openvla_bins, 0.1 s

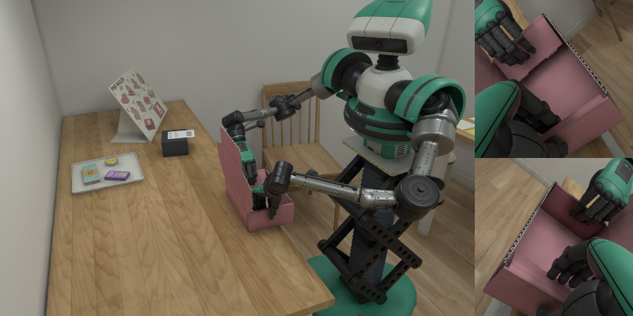R 41 75 1346, 7 92 38, 30 34 -89, 35, tips 16 25 123, 21 74 124, 4 77 124, -13 80 122, -28 82 109. L 101 170 1165, 2 88 47, 30 44 -85, 3, tips 15 -35 124, 21 -53 126, 4 -54 125, -12 -54 120, -28 -52 109. Base. Camera 1605, -2 -88 -47

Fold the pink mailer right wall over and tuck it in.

128 129 130 130 127 129 122 128 127 128 128 128 128 128 126 128 128 128 128 128 127 128 128 128 128 128 128 128 0 128 128 128 128 128 128 128 128 128 128 128 128 128 128 128 128 128 128
